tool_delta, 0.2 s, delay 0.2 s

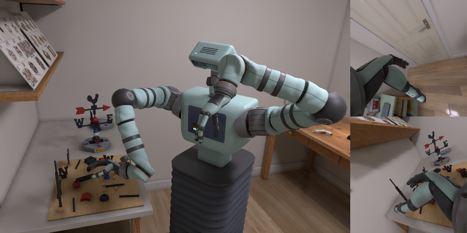R -297 573 916, -91 23 -34, -35 -1 94, 62, tips 13 2 105, 18 76 106, 3 78 105. L 105 305 710, 0 100 0, 61 0 79, 81, tips 13 10 103, 18 -89 104, 3 -90 105. Base. Camera 807, 1 34 94, 100 -4 0

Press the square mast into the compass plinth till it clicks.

R464549570501493500469t500515500i500488500m500486500 L502499500500500500500 B500500500
